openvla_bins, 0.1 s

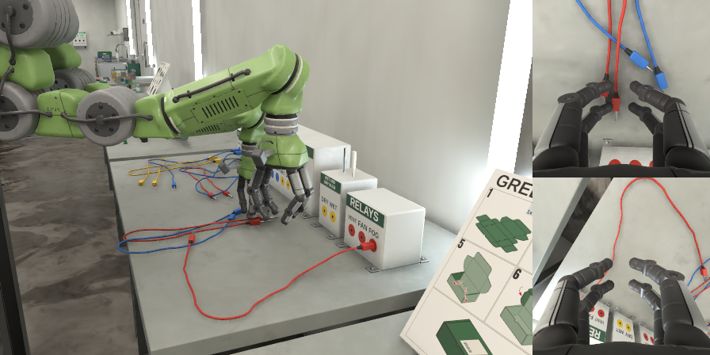R 25 64 851, 0 96 29, -89 -14 44, 22, tips 18 -19 147, 18 19 146, -18 19 147, -18 -19 146. L -33 85 1193, 0 96 29, -38 -27 88, 22, tips 18 19 146, 18 -19 146, -18 -20 147, -18 19 147. Base. Camera 454, 0 -96 -29

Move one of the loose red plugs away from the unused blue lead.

128 128 128 128 128 128 46 128 128 128 128 128 128 128 128 128 128 128 128 127 129 130 128 128 128 45 128 128 128 128 128 128 128 128 128 128 128 128 128 128 128
